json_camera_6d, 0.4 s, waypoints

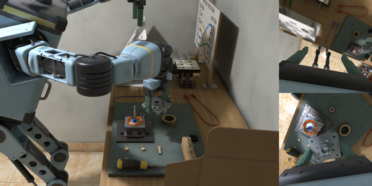R 64 45 1132, -2 87 49, 66 -36 66, 83. L -9 -323 1327, -3 88 48, 19 48 -86, 110. Base. Camera 734, 3 -88 -48
{"right": {"position": [0.064, 0.045, 1.132], "rotation": [-0.751, -0.336, 0.568, 0.660, -0.359, 0.660], "gripper": 0.083}, "left": {"position": [-0.009, -0.323, 1.327], "rotation": [0.982, -0.069, 0.177, 0.188, 0.477, -0.858], "gripper": 0.110}, "base": [0.000, 0.000, 0.000]}

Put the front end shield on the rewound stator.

{"right": {"position": [0.016, 0.027, 1.126], "rotation": [-0.355, -0.463, 0.812, 0.935, -0.157, 0.319], "gripper": 0.073}, "left": {"position": [-0.009, -0.322, 1.327], "rotation": [0.982, -0.068, 0.178, 0.189, 0.478, -0.858], "gripper": 0.110}, "base": [0.000, 0.000, 0.000]}
